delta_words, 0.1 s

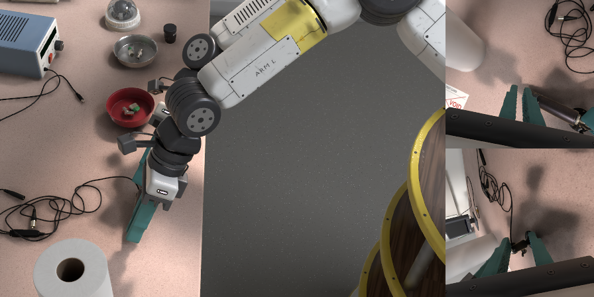R -102 964 743, -42 55 -72, 28 84 47, 35. L -110 955 623, -37 87 -33, -8 32 94, 12. Camera 996, 4 76 65, 100 -5 0

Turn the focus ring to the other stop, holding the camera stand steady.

R right 1 down 6 away 1 tipaway 0 close 1 L right 7 down 8 away 1 tipaway 1 ccw 1 tipleft 3 open 1
